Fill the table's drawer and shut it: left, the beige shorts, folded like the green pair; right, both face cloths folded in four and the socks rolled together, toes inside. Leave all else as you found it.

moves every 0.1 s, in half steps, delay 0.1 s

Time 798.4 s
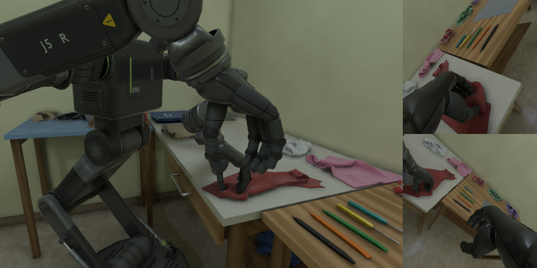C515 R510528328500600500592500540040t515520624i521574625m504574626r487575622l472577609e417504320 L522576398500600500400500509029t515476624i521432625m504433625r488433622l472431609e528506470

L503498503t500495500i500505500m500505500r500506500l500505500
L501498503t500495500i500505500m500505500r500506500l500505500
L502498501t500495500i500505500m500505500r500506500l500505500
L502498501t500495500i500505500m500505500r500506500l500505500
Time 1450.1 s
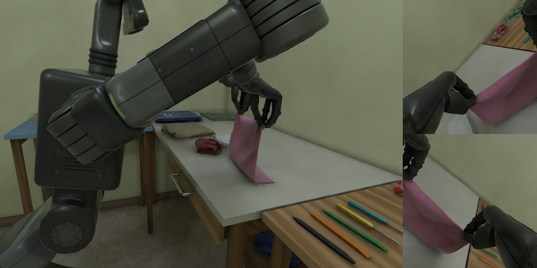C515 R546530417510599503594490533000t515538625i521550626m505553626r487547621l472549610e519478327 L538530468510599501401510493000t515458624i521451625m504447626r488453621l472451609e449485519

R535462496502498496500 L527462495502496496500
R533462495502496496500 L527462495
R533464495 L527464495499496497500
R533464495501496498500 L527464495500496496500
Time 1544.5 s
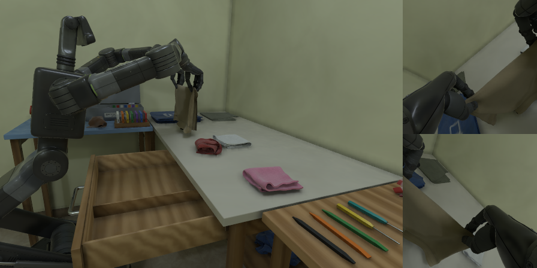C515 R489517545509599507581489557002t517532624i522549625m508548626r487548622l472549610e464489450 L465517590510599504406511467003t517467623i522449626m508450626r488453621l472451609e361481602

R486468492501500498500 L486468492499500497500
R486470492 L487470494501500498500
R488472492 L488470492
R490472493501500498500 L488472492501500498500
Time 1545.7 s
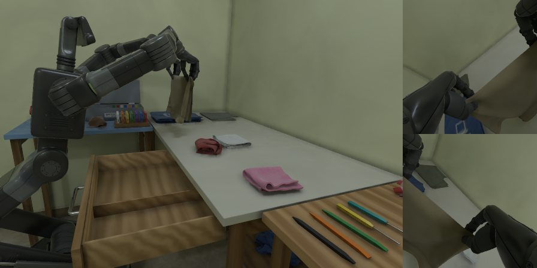C515 R484504542511599508581486557002t517532624i522549625m508548626r487548622l472549610e461482448 L460505588513599504406514467003t517467623i522449626m508450626r488453621l472451609e356477601

hold
hold
L499496497
L501496498
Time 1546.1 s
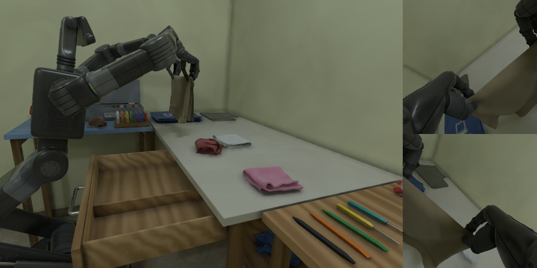C515 R484504542511599508581486557002t517532624i522549625m508548626r487548622l472549610e461482448 L460504588513599504406514467003t517467623i522449626m508450626r488453621l472451609e356477601

hold
hold
hold
hold
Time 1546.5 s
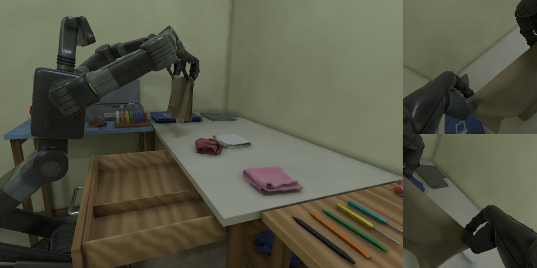C515 R484504542511599508581486557002t517532624i522549625m508548626r487548622l472549610e461482448 L460504588513599504406514467003t517467623i522449626m508450626r488453621l472451609e357477601

hold
hold
hold
hold
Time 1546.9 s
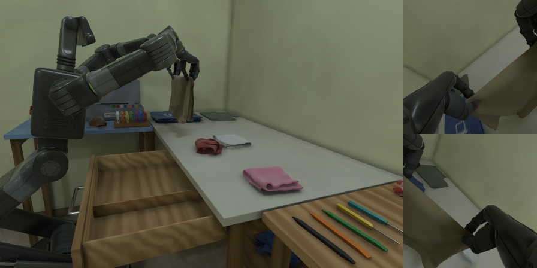C515 R484504542511599508581486557002t517532624i522549625m508548626r487548622l472549610e461482448 L460504588513599504406514467003t517467623i522449626m508450626r488453621l472451609e357477601

hold
hold
hold
hold
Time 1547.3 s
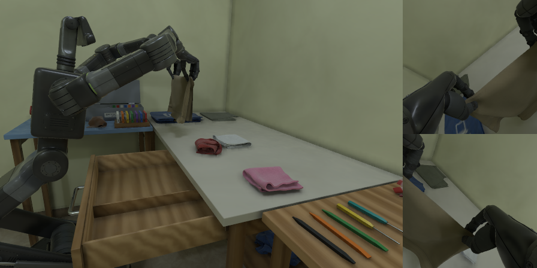C515 R484504542511599508581486557002t517532624i522549625m508548626r487548622l472549610e461482448 L460504588513599504406514467003t517467623i522449626m508450626r488453621l472451609e357477601

hold
hold
hold
B496497500
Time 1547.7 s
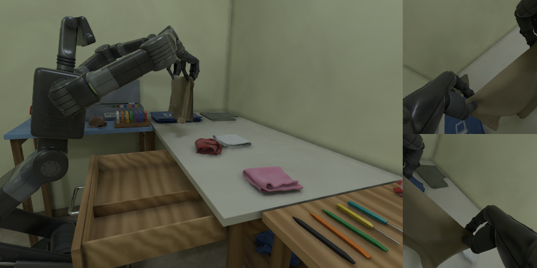C515 R484504542511599508581486557002t517532624i522549625m508548626r487548622l472549610e461482448 L460504588513599504406514467003t517467623i522449626m508450626r488453621l472451609e357477601

B490492500
B483486499
B476481499
B468476499
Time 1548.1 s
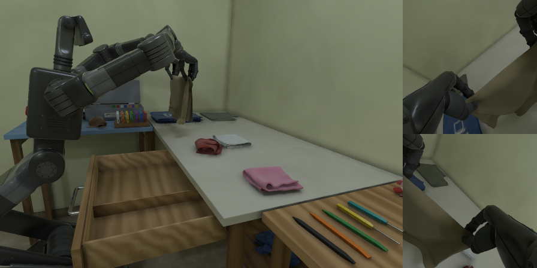C515 R482505537511599508581486557002t517532624i522549625m508548626r487548622l472549610e460482443 L458505582513599504406514467003t517467623i522449626m508450626r488453621l472451609e355476596

B463471499
B457466498
B453463498
B448460498
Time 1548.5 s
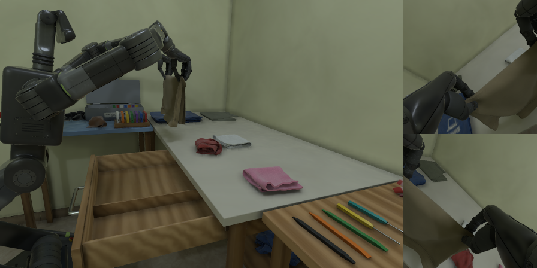C515 R474504517512599508581486557002t517532624i522549625m508548626r487548622l472549610e452482425 L451504563513599504406514468003t517467623i522449626m508450626r488453621l472451609e348476579

R497496497 B445457499
B444456498
B443455498
B442454498
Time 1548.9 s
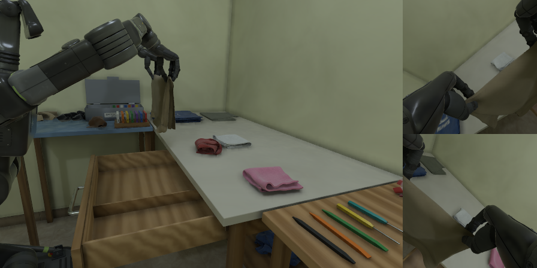C515 R463504489512599508582486556002t517532624i522549625m508548626r487548622l472549610e441482398 L440504535513599504406514468003t517467623i522449626m508450626r488453621l472451609e338476553

B444456498
B445457498
B448459498
B452462499
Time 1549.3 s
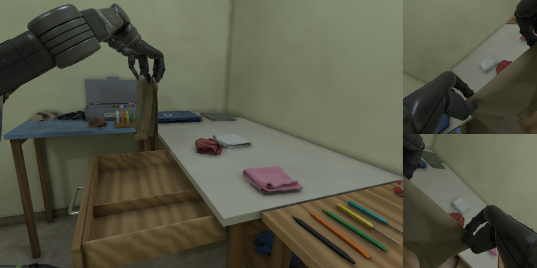C515 R453504461512599508582486556002t517532624i522549625m508548626r487548622l472549610e430482370 L430504507513599504406514469003t517467623i522449626m508450626r488453621l472451609e328477525

B456466499
B462470499
B468475498
B474479499
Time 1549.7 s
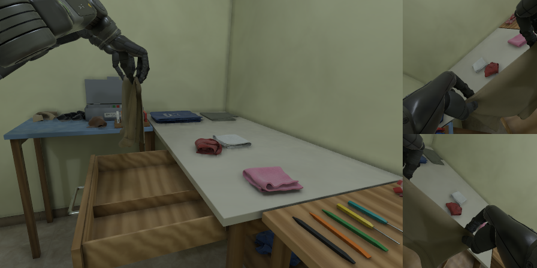C515 R444504440512599508582486555002t517532624i522549625m508548626r487548622l472549610e421482348 L422504485513599504406514469003t517467623i522449626m508450626r488453621l472451609e319477503

B481485499
B489491500
hold
hold
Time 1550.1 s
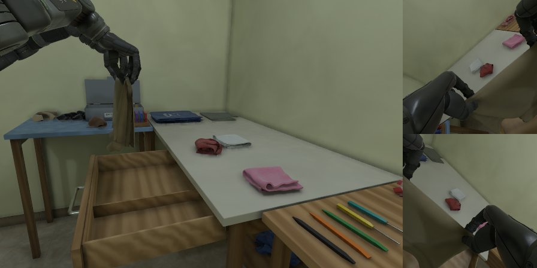C515 R441504431512599508582486555002t517532624i522549625m508548626r487548622l472549610e416482338 L418504477513599504406514469003t517467623i522449626m508450626r488453621l472451609e316477493

hold
hold
hold
hold
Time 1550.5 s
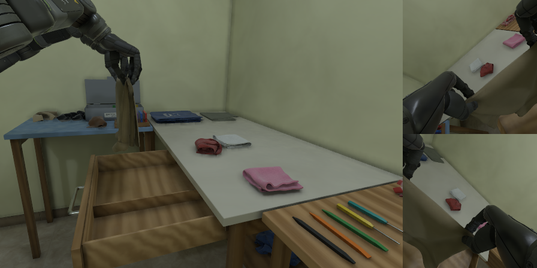C515 R441505432512599508582486555002t517532624i522549625m508548626r487548622l472549610e416482338 L419505478513599504406514469003t517467623i522449626m508450626r488453621l472451609e315477493

hold
hold
hold
hold
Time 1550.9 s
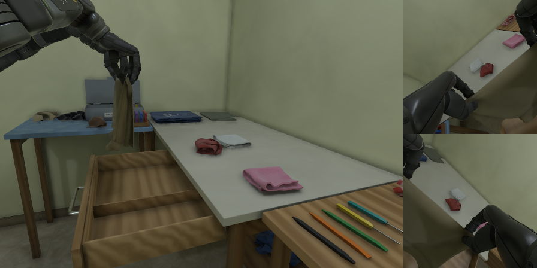C515 R441504432512599508582486555002t517532624i522549625m508548626r487548622l472549610e416482337 L418504478513599504406514469003t517467623i522449626m508450626r488453621l472451609e315477493

hold
hold
hold
hold
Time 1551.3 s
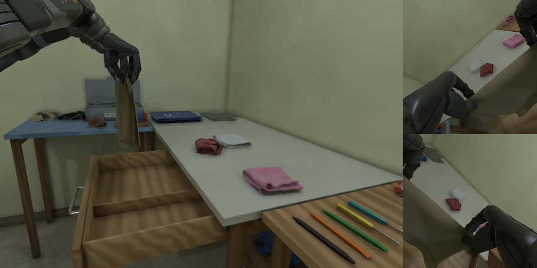C515 R441504432512599508582486555002t517532624i522549625m508548626r487548622l472549610e416482337 L418504478513599504406514469003t517467623i522449626m508450626r488453621l472451609e315477493

hold
hold
hold
hold
